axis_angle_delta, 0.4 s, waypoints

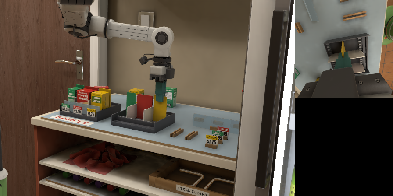R 695 -100 117, 0 0 -100, -100 0 0, 3. Base. Camera -579 -747 436, 85 47 -22, 49 -87 4

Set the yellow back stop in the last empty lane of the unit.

position: 0.1 0.0 -0.6; gripper: 1.3
base: 0.0 0.0 0.0
